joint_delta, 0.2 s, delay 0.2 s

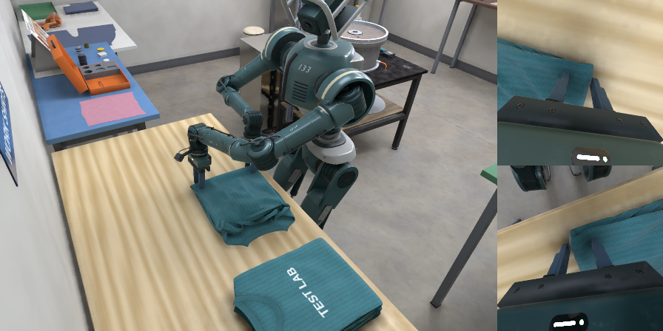R joints 45 30 -89 124 -140 84 89, 267 -27 825, 9 18 -98, -8 98 17, 42. L joints 64 3 -87 67 56 -89 73, 488 1 828, 9 17 -98, 13 -98 -16, 41. Torso joints 444. Base. Camera 713 1065 1751, -29 -73 -61, -93 36 2

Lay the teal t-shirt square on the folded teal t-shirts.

R490507495488488478491500 L490490495476492512497500 B500500500
